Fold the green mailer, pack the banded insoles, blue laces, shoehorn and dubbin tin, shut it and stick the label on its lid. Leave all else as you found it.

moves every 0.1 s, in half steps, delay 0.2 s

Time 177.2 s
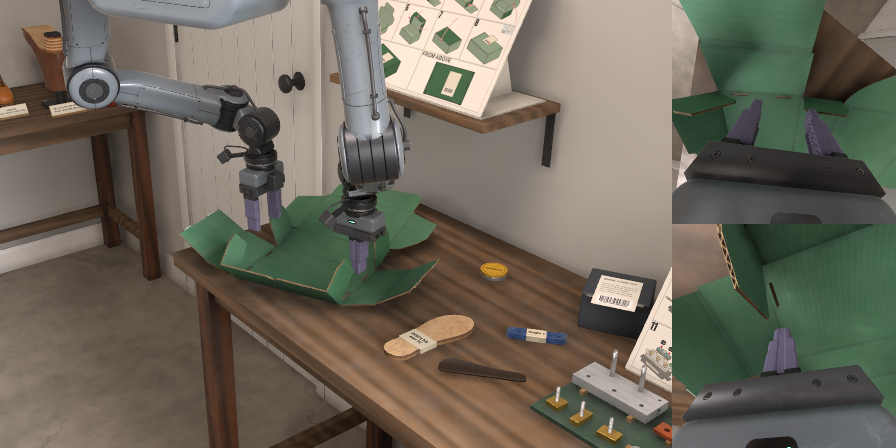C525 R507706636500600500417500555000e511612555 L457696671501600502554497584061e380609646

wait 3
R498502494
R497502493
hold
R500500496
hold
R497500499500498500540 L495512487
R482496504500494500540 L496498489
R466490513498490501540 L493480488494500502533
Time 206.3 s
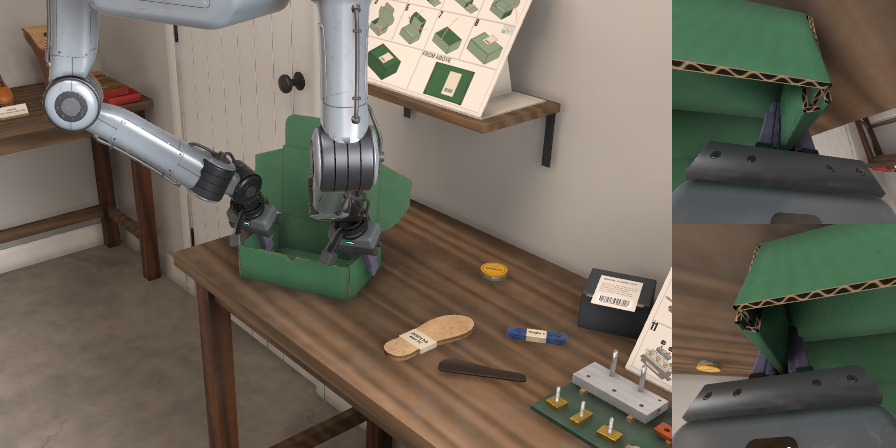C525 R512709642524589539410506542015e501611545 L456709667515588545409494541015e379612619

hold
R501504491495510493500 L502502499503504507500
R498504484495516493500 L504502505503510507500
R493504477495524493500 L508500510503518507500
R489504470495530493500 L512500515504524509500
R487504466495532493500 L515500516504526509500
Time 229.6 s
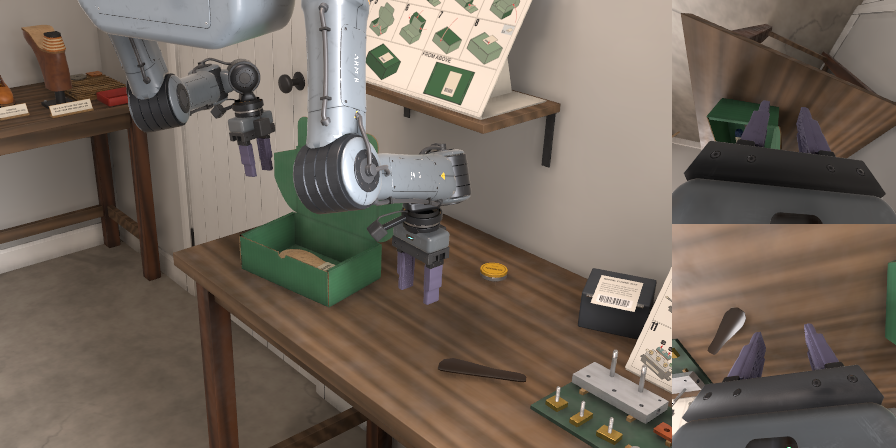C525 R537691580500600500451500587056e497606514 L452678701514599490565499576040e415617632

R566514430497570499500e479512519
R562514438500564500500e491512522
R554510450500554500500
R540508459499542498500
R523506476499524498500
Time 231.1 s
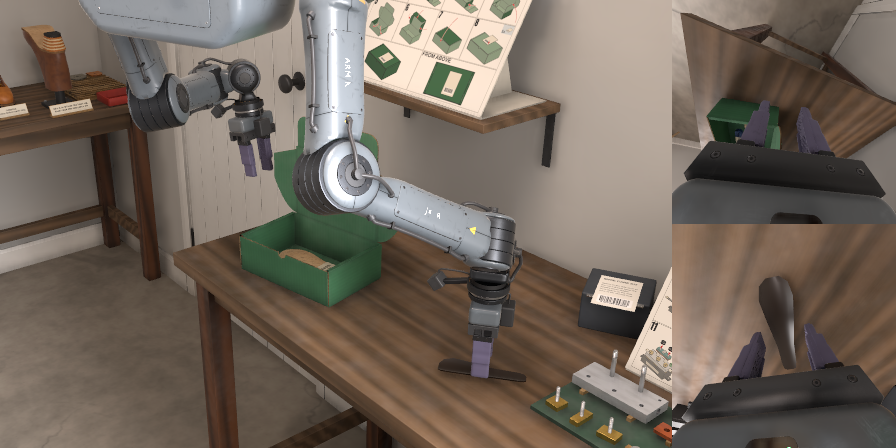C525 R559713559499600500524500597056e499610521 L452678701514599490565499576040e415617632

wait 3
R500500500
hold
hold
R500480500
R501458502
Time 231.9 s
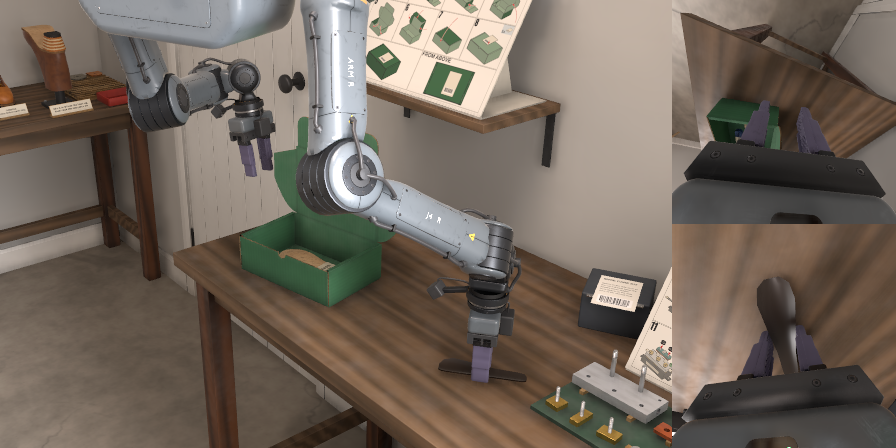C525 R559715559500600500524500597033e499610521 L452678701514599490565499576040e415617632

R496446506
R485442516e474498499
R457442546
R433446577
R419458597
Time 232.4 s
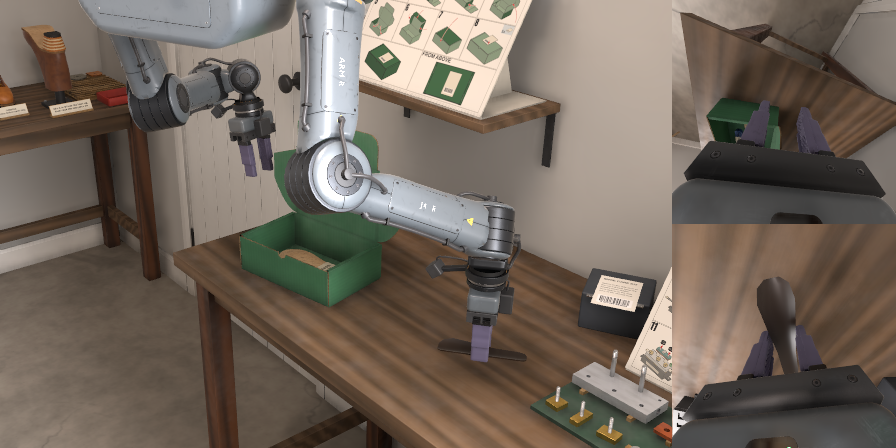C525 R557702562500600500524500597033e492609521 L452678701514599490565499576040e414617632

R418472599500502500500
R420482594500510500500e483498500
R419488592500516500500e504498494
R421492592500516500500e520502497
R421492592501516502500e533506503
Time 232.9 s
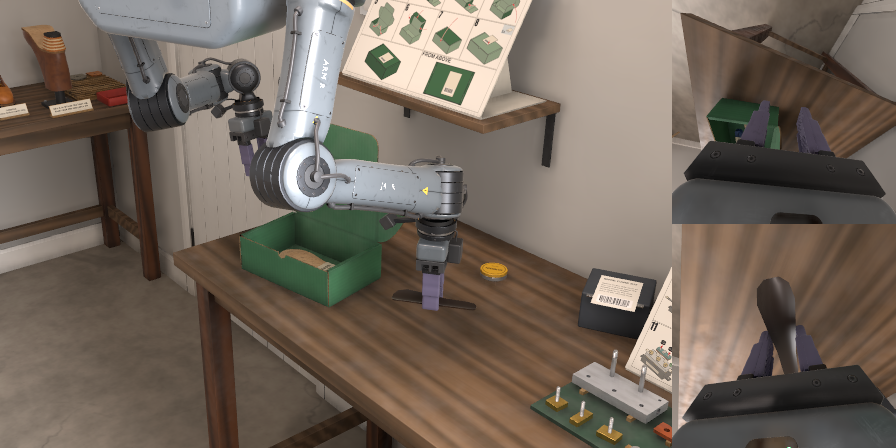C525 R535693587500600499529500596033e484610523 L452678701513599490565499576040e415617632

R423492591503516501500e542512514
R423492591502516499500e546518525
R423494591500516500500e543522541
R421496592501514502500
R421498592501514502500
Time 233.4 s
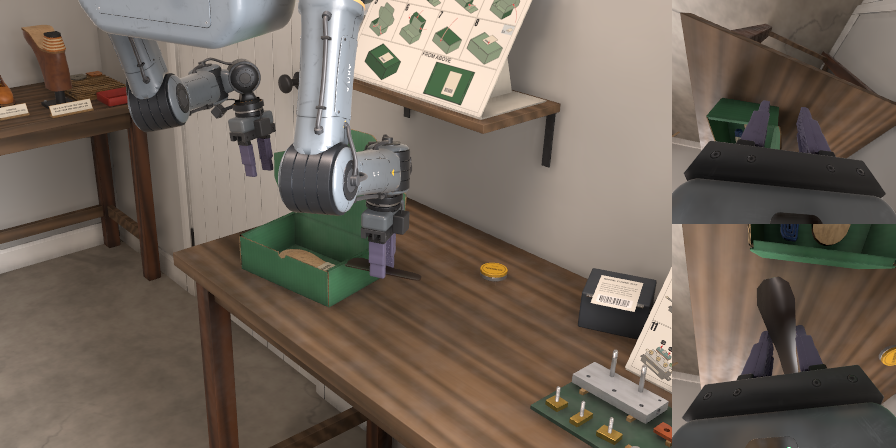C525 R513691612500600500543500590033e496614529 L452678700514599490565499576040e415617632

R420498590500516500500
R422498589500516500500
R422498589500514500500
R425500586503514501500
R435500578503514501500
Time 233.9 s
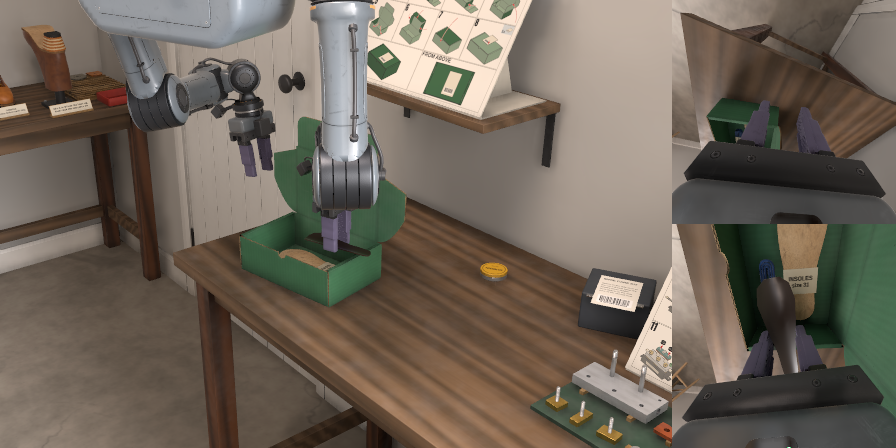C525 R492690637500600499556501583033e501619551 L452678701514599490565499576040e414617632

R447498563500510500500
R458498548500508500500
R478500526
hold
hold
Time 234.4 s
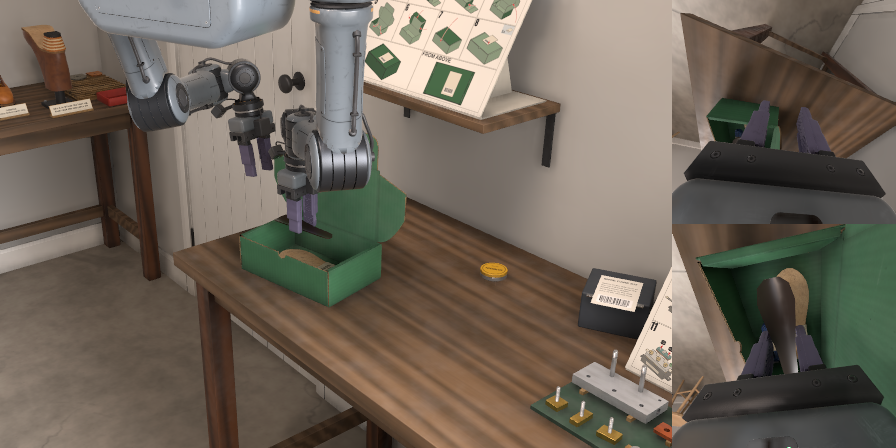C525 R477690654500600500565500576033e497619568 L452678701514599490565499576040e414617632

hold
R507536506
R512574510e501498525
R511584511e501498532
R507576506500500500515e499496530
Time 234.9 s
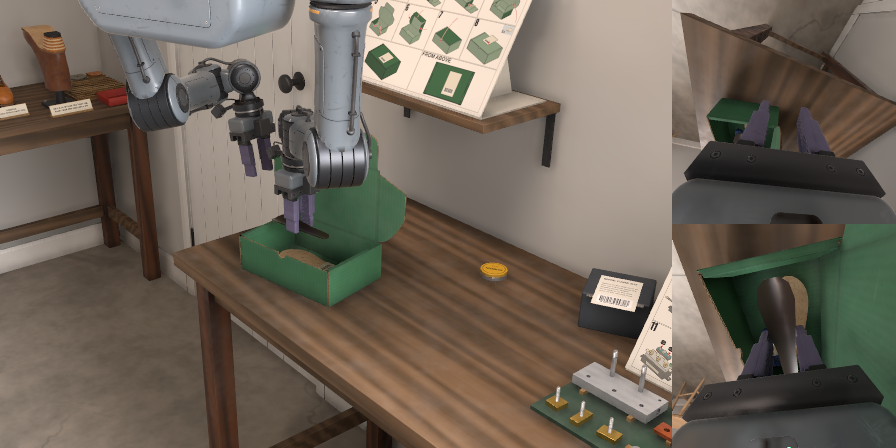C525 R477696655500600499565500576033e497619571 L452678701514599490565499576040e414617632

R501554502
R500532500
R502514499
hold
hold
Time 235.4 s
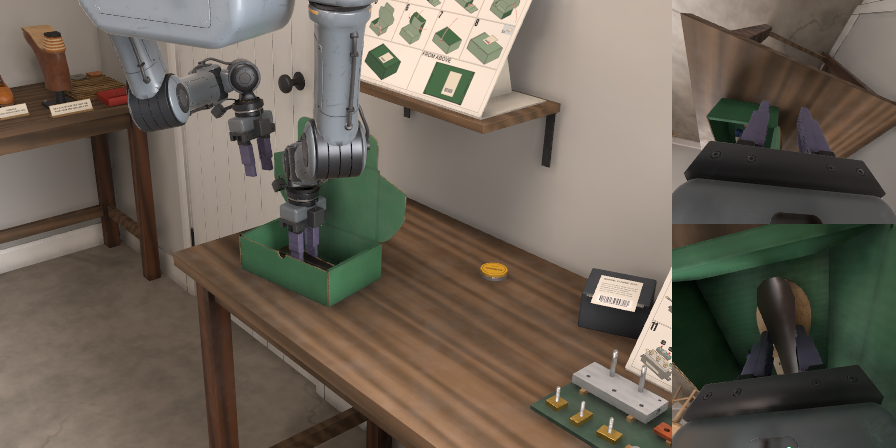C525 R479711656500600499565500576034e496618576 L452678701514599490565499576040e415617632

hold
hold
R498468501
R497434499500500500530
R496414489
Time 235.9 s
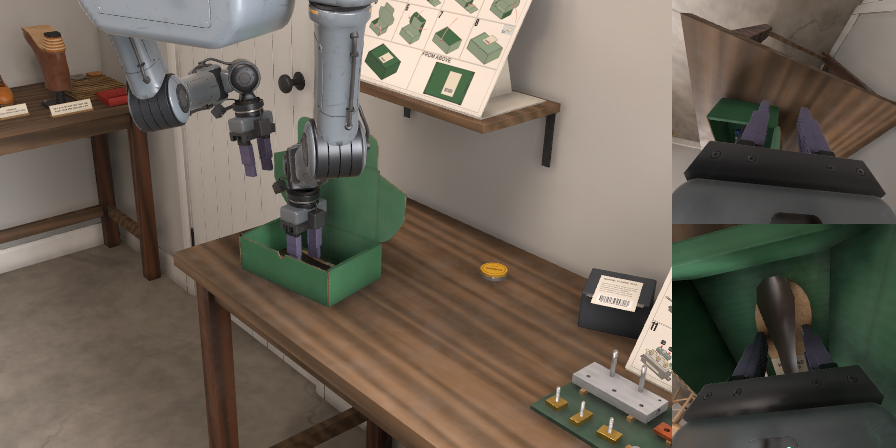C525 R479710656500600499565500576048e496619575 L452678701514599490565499576040e415617632

R502414478500500500500
R547446461
R597482446
R621500440
R617502443
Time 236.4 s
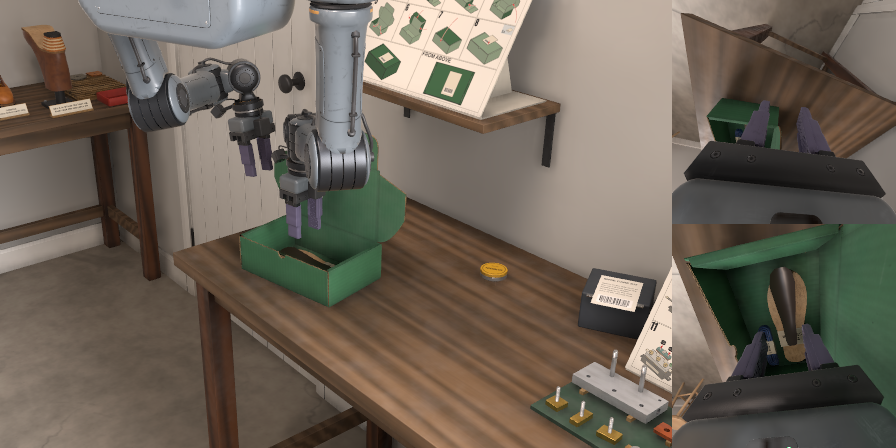C525 R485692650500600500564500576064e499620560 L451678701514599490565499576040e415617632

R612502445
R613504447
R614506446e493496475
R611508448e495498487
R605508450
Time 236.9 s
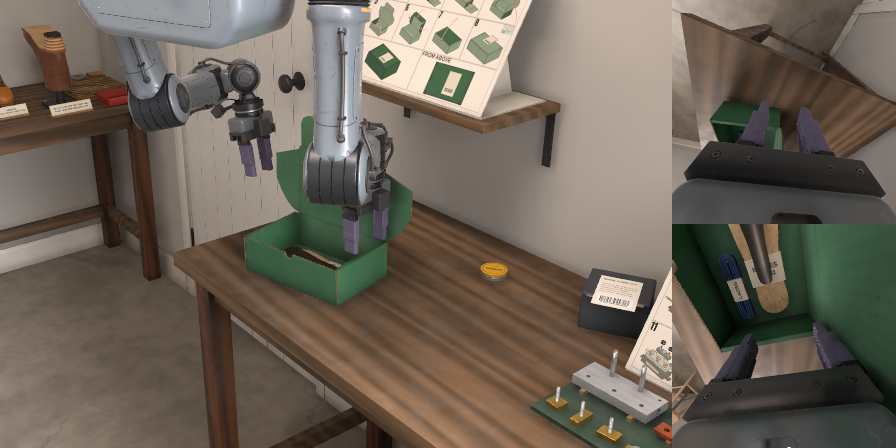C525 R517692635499600500564500577078e497619548 L452678701514599490565499576040e415617632

R594508454
R578508462
R558506472
R531502486
R509502496
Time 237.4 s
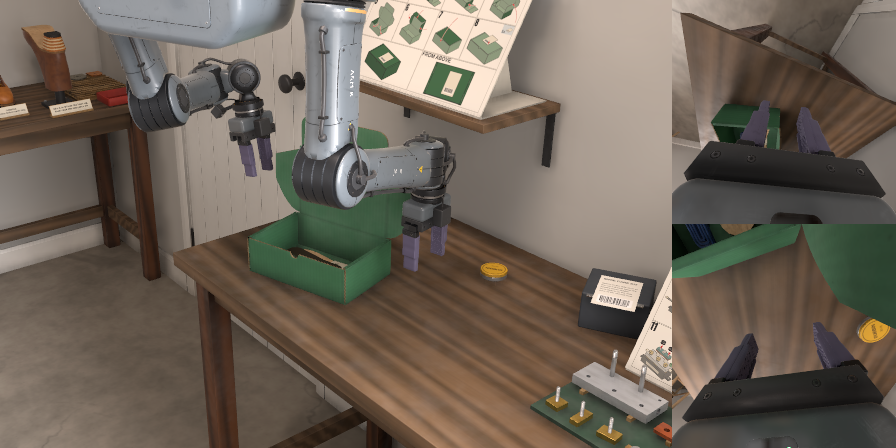C525 R543695623500600500564500576078e496619549 L452678701514599490565499576040e415617632

hold
R500500500
hold
hold
hold
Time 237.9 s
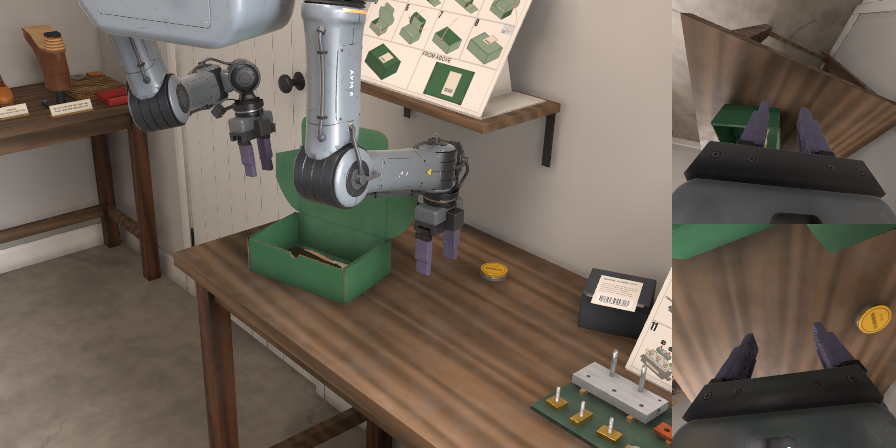C525 R545695622500600500564500576078e496619549 L452678701514599490565499576040e415617632

hold
hold
hold
hold
hold
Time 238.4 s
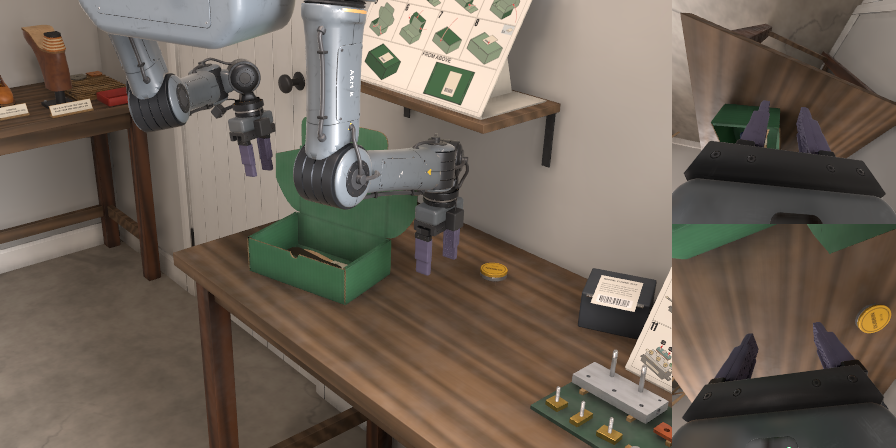C525 R545695622500600500565500576078e496619549 L452678701514599490565499576040e415617632

hold
hold
hold
hold
hold
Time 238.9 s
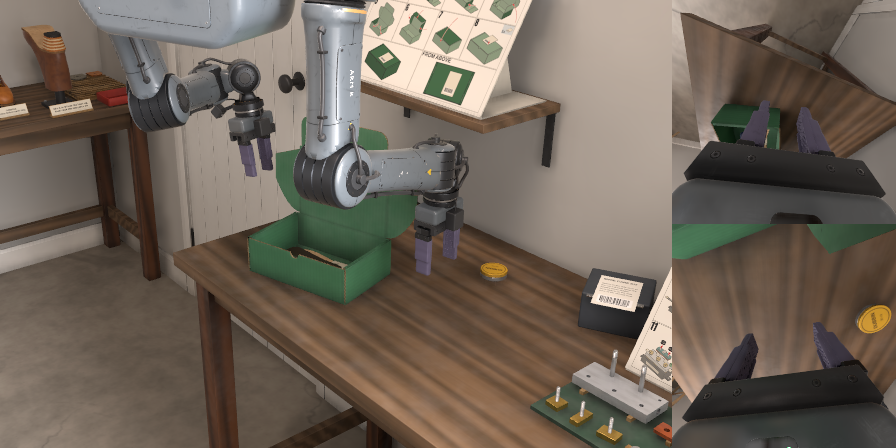C525 R545695622500600500565500576078e496619549 L452678701514599490565499576040e415617632

hold
hold
R503504501
R518526513
R536548527
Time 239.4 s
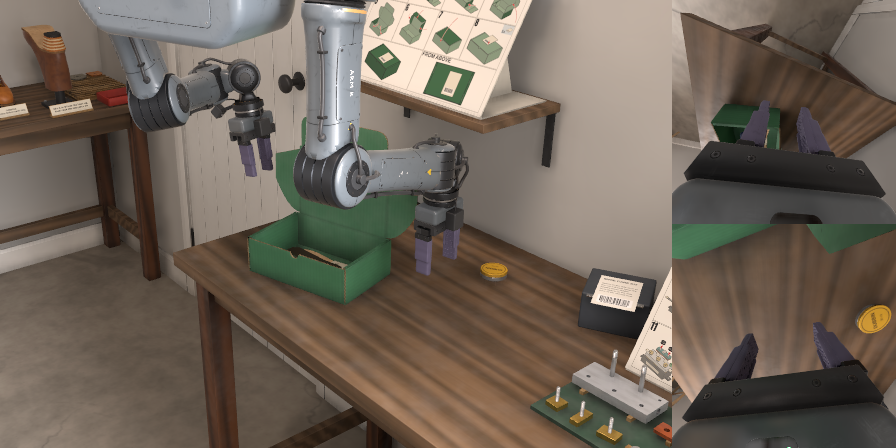C525 R545695622500600500565500576078e497619550 L452678701514599490565499576040e415617632

R558548547
R576538561e578496576
R589526573e587486589
R595516576e590474597
R589510571
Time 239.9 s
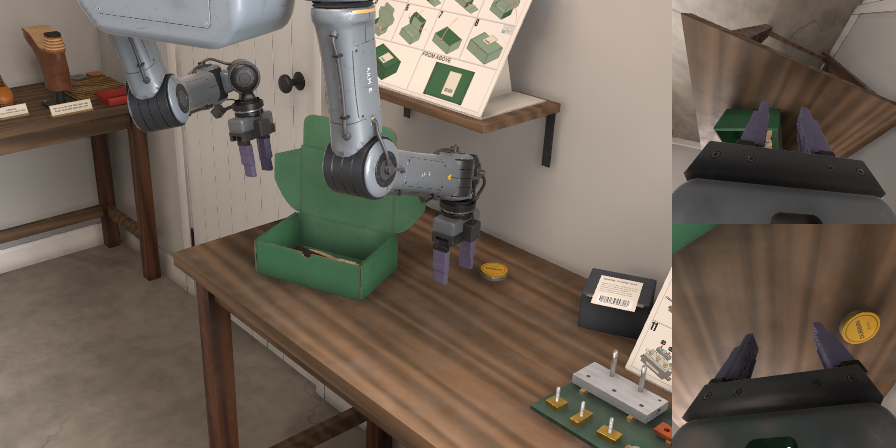C525 R557705631500600500564500577078e510619562 L452678701514599490565499576040e414617632

R576508561
R545518534
R514530510500500500467
R497534497
R495524498
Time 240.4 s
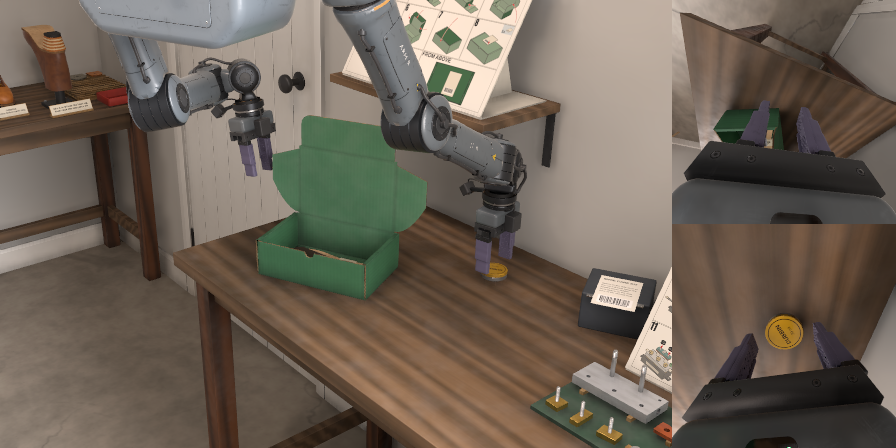C525 R579710649500600500564500576078e532609588 L452678701514599490565499576040e414617632

R498510501
hold
hold
hold
hold
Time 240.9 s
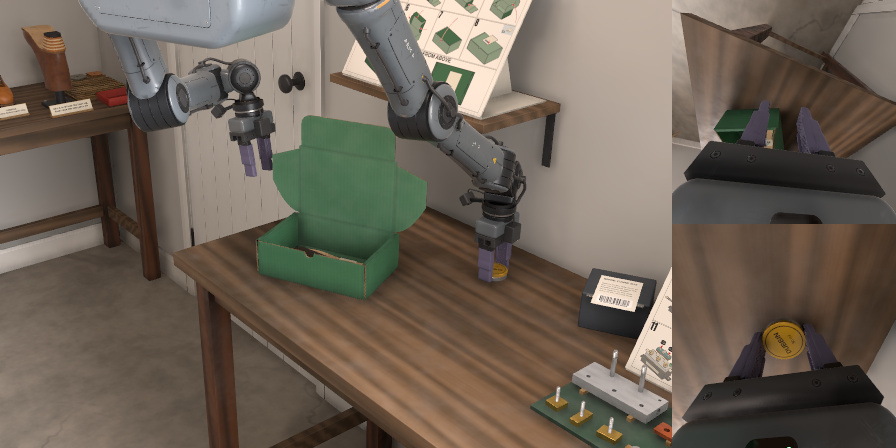C525 R578714648500600500564500577054e533607590 L452678701514599490565499576040e414617632

hold
hold
hold
hold
hold
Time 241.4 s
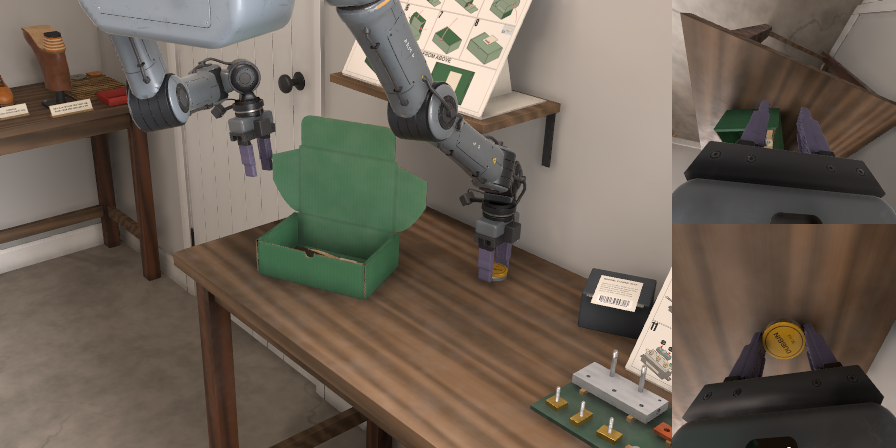C525 R578714648500600500564500576054e532607590 L452678701514599490565499576040e414617632

hold
hold
hold
hold
hold
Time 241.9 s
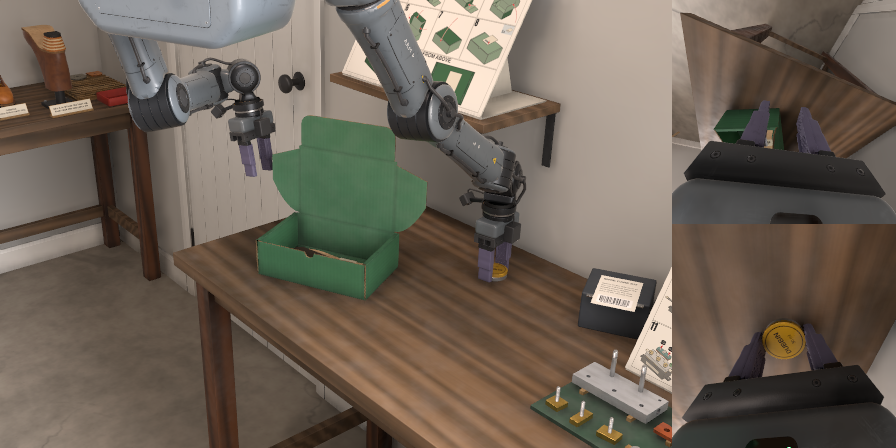C525 R578714648500600500564500576054e532607590 L452678701514599490565499576040e414617632

hold
hold
hold
hold
hold
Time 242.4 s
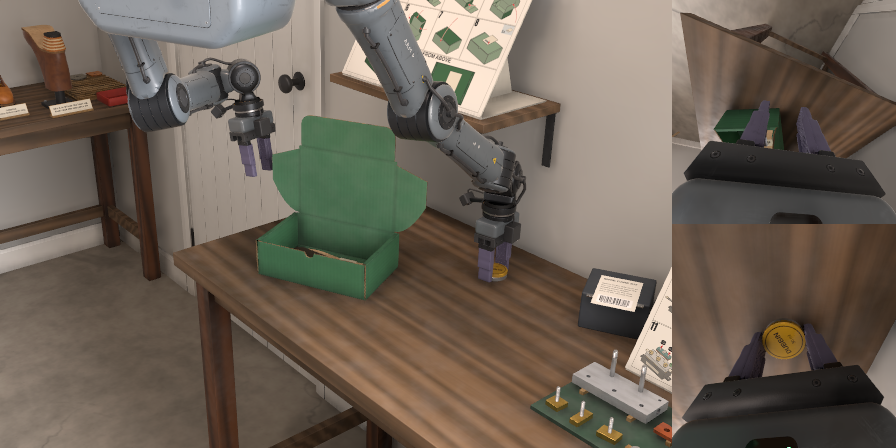C525 R578714648500600500564500576054e532607590 L452678701514599490565499576040e414617632

hold
hold
hold
hold
hold
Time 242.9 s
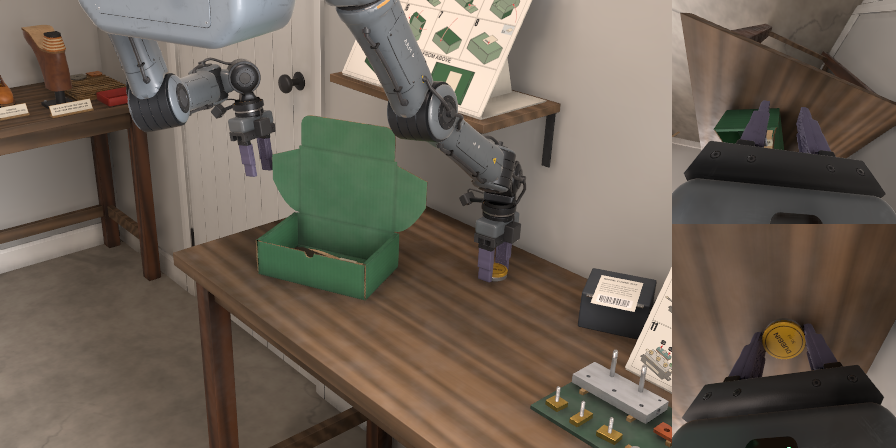C525 R578714648500600500564500576054e532607590 L452678701514599490565499576040e414617632

hold
hold
hold
hold
hold
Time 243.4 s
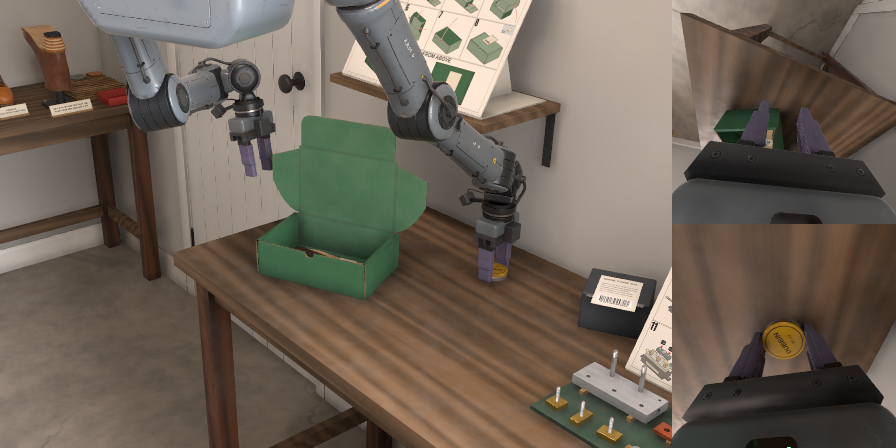C525 R578714648500600500564500576054e532607590 L452678701514599490565499576040e414617632

hold
hold
hold
hold
R500482500
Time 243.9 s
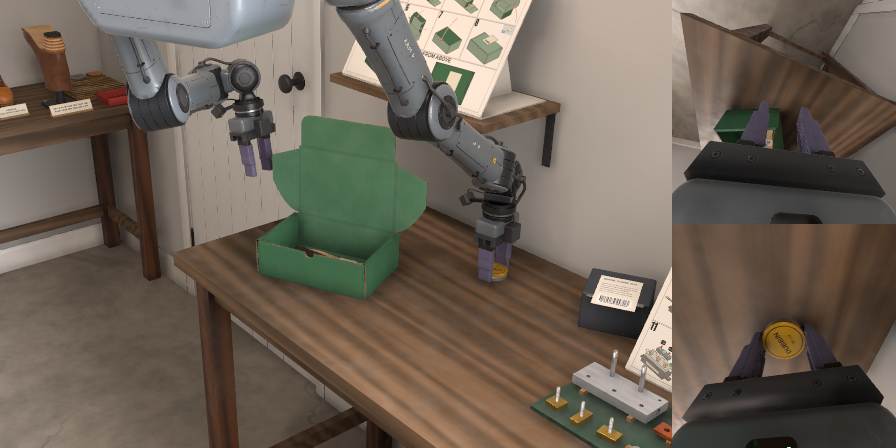C525 R578714648500600500564500576054e532607590 L452678701514599490565499576040e414617632

R500464496
R507464472
R509470443
R482478413
R446486403
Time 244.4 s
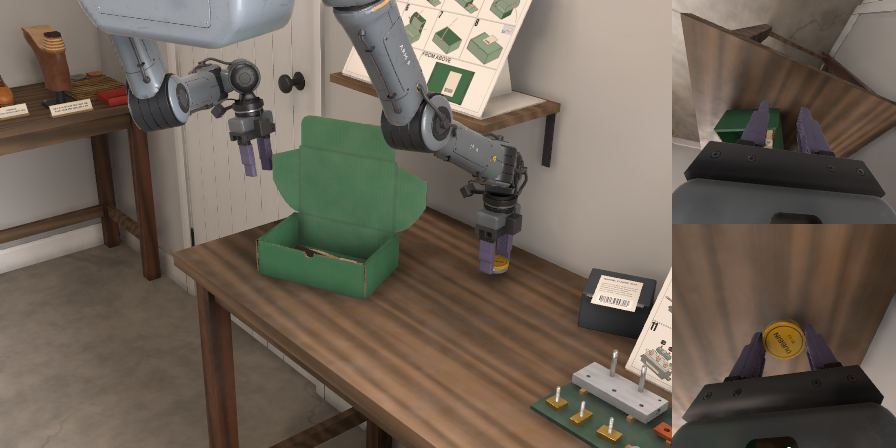C525 R579708644500600500564500577054e528613580 L452678701514599490565499576040e415617632

R421494431e429526418
R417494473
R418492499
R416492499
R421478493
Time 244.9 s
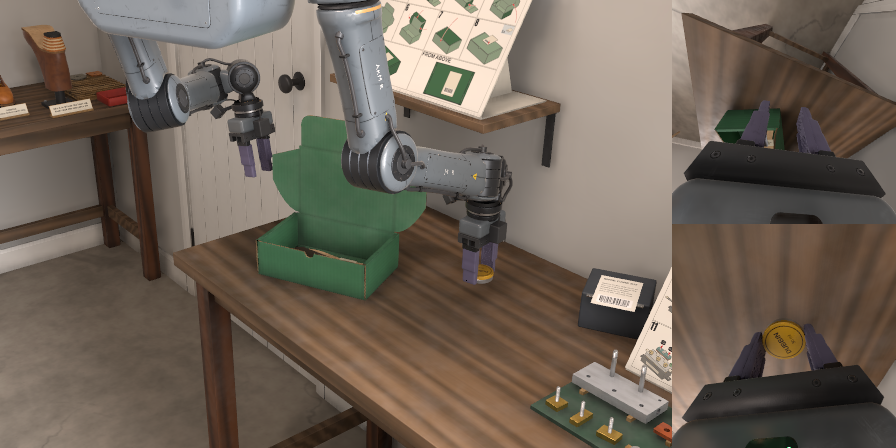C525 R563704628500600500564500576054e510619560 L452678701514599490565499576040e415617632

R424460497
R420452509
R410454523
R403466526
R400478523
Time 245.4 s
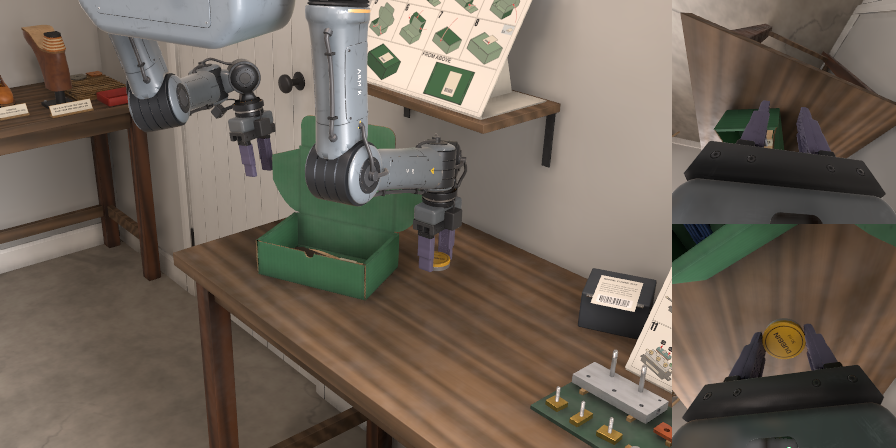C525 R542696628500600500564500576054e499619552 L452678701514599490565499576040e415617632

R396488520
R394492520
R401496520
R411498519
R428498514
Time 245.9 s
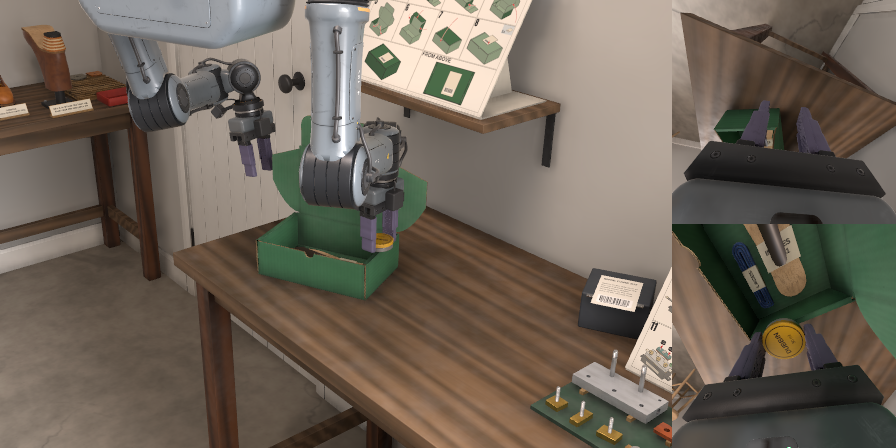C525 R511690634500600500564500576054e499619547 L452678701514599490565499576040e415617632

R446498510
R470500505
hold
hold
hold
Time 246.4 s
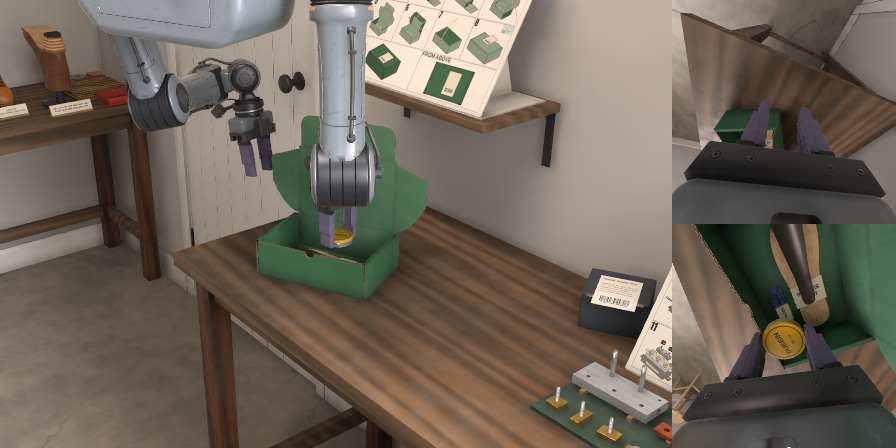C525 R497690637500600500564500576054e500619548 L452678701514599490565499576040e414617632

R522502518500490500500
R545506534500476500500
R561506548502468499500
R562512545502468499500
R540538528500480500500e524502542
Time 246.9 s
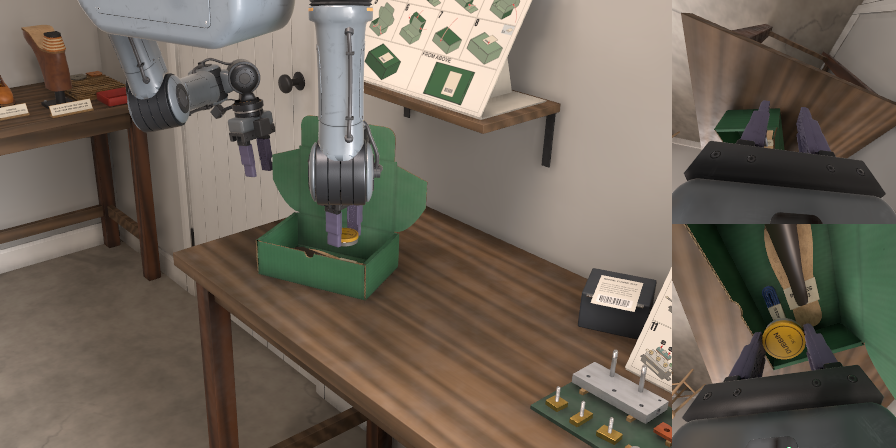C525 R503691642500600500555500584054e500620555 L452678701514599490565499576040e414617632

R514566510
R502576499
R497572499500500500514
R500552500
R500530500
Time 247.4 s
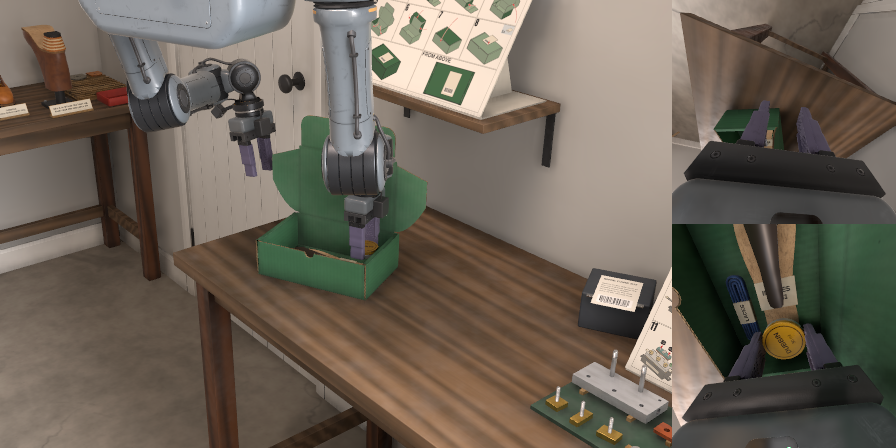C525 R510705647500600500544500590054e506620564 L452678701514599490565499576040e415617632

R500512500
hold
hold
hold
hold
R499482498
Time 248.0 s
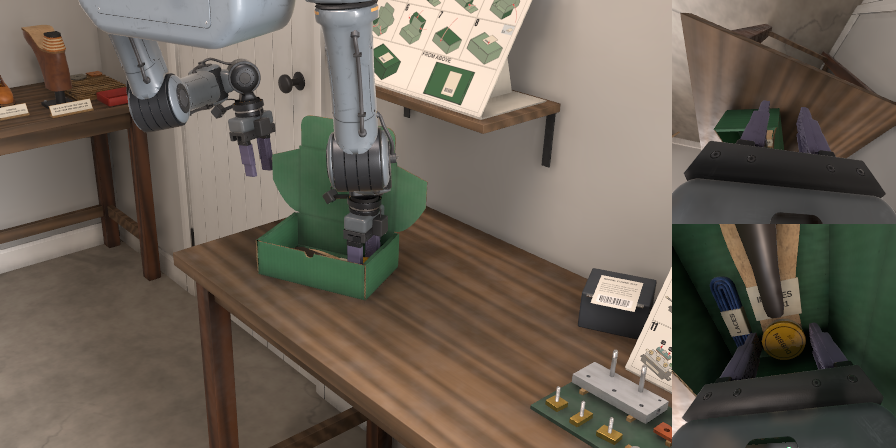C525 R510711647500600500544500590068e506620565 L452678701514599490565499576040e415617632

R497468497
R491472482
R484482468
R481492460
R482498464
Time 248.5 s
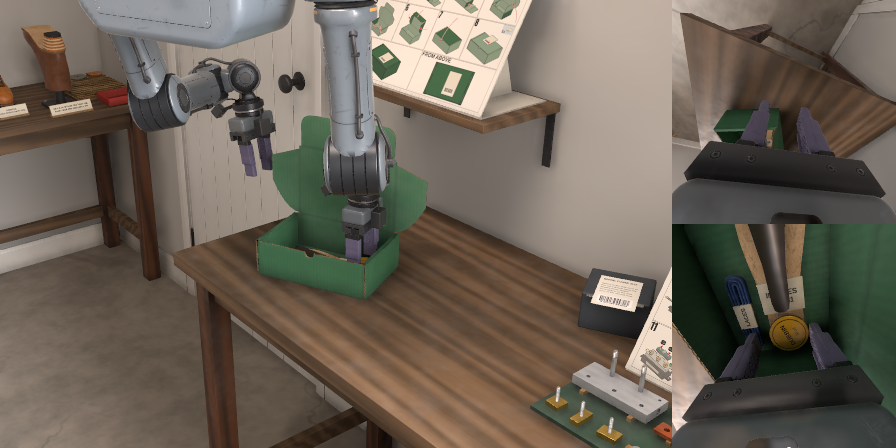C525 R508705644500600500544500590068e505620559 L452678701514599490565499576040e415617632

R483502472
R479502478
R472500476
R465500470
R462500467
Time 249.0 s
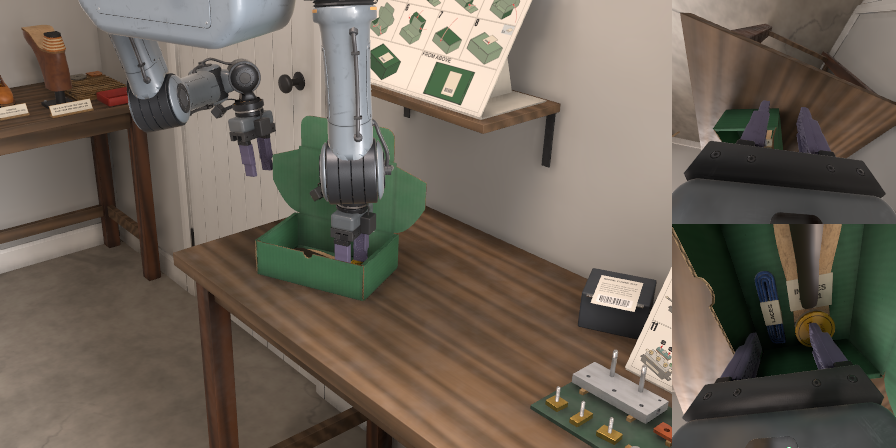C525 R502705636500600500544500590068e504619551 L452678701514599490565499576040e415617632

R463500469e509494473
R469502473
R478500481
R488498492
R499498503
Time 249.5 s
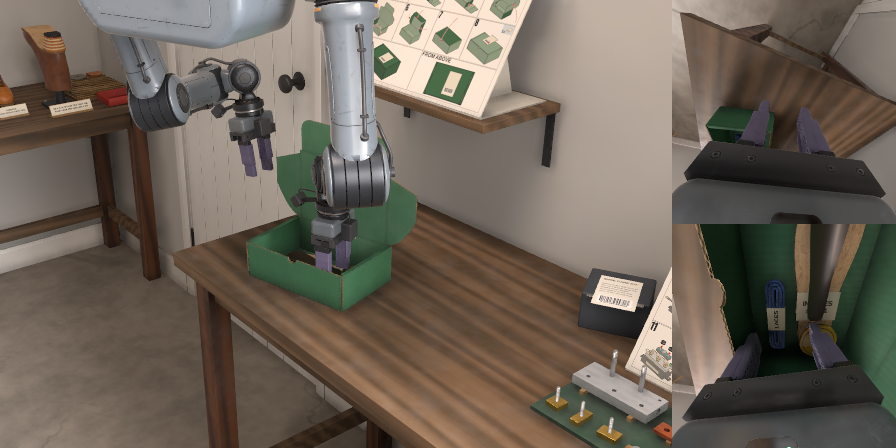C525 R494705628500600500544500590068e505618545 L452678701514599490565499576040e414617632

R502498506
hold
hold
hold
hold
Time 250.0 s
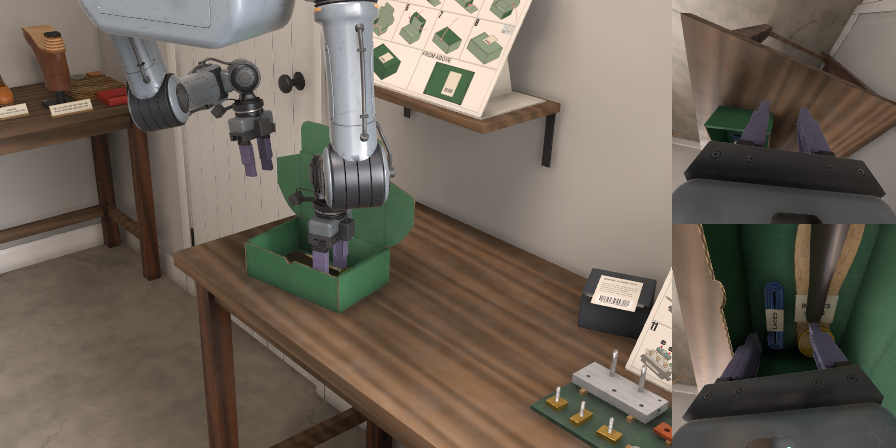C525 R493705629500600500544500590068e505618545 L452678701514599490565499576040e414617632

hold
hold
hold
hold
hold
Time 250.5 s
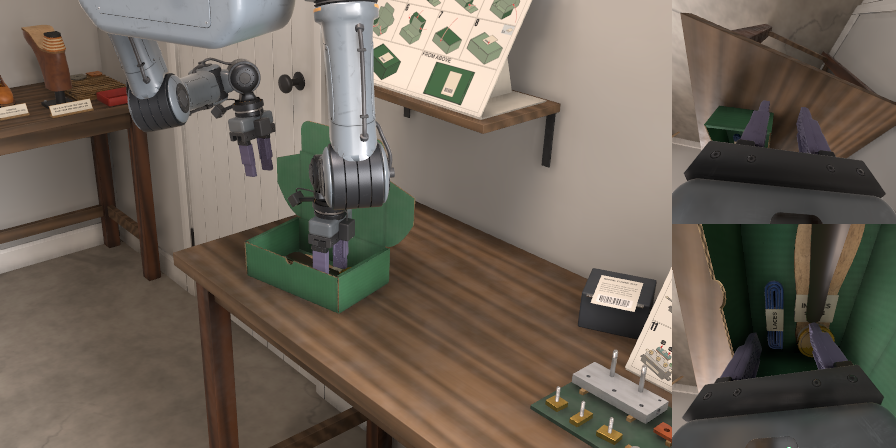C525 R493705629500600500544500590068e505618545 L452678701514599490565499576040e414617632

hold
hold
hold
hold
hold
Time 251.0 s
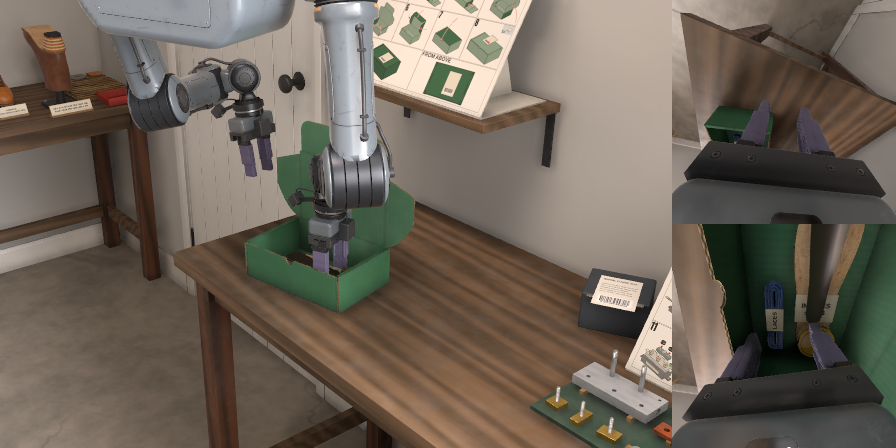C525 R493705629500600500544500590068e505618545 L452678701514599490565499576040e414617632

hold
hold
hold
hold
hold
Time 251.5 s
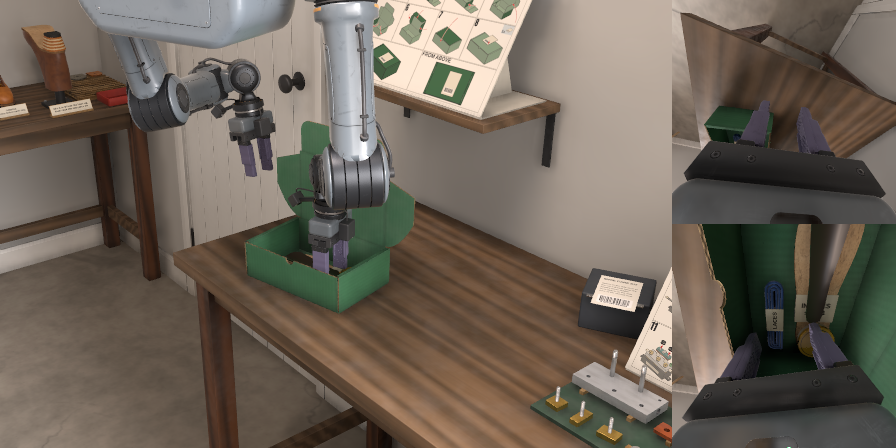C525 R493705629500600500544500590068e505618545 L452678701514599490565499576040e414617632

hold
hold
hold
hold
hold
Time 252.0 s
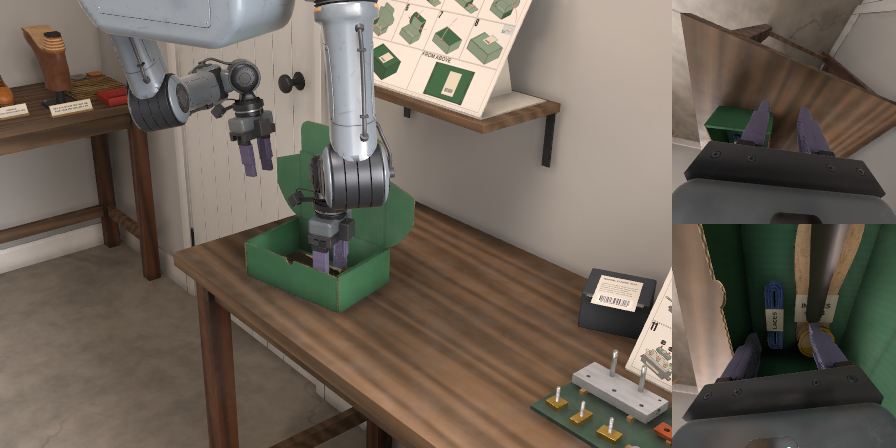C525 R493705629500600500544500590068e505618545 L452678701514599490565499576040e414617632

hold
hold
hold
hold
hold
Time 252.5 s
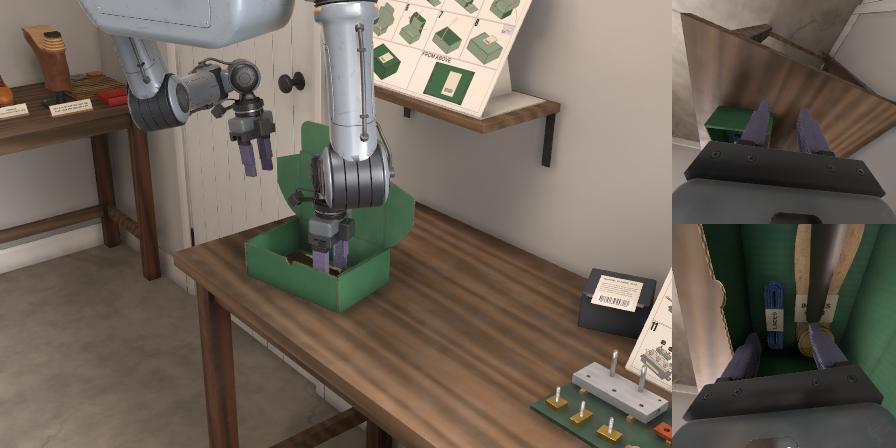C525 R493705629500600500544500590068e505618545 L452678701514599490565499576040e414617632

hold
hold
hold
hold
hold
